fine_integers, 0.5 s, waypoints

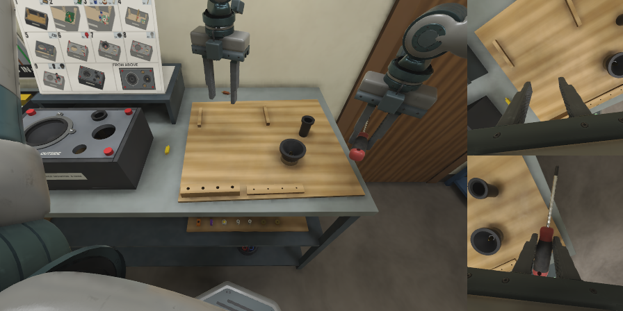R 596 -156 932, 0 0 -100, -22 -97 0, 30. L 594 230 980, 0 0 -100, 0 -100 0, 54. Base. Camera 128 27 1323, 60 22 -77, 34 -94 0
59615,-15598,93185,-31206,3520,73,3028,59445,22962,97982,31389,-50,3,5434,0,0,0

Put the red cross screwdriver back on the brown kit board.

59693,-15815,90819,-31277,-2568,0,2059,59443,22969,97984,31388,-51,5,5434,-7,4,-4
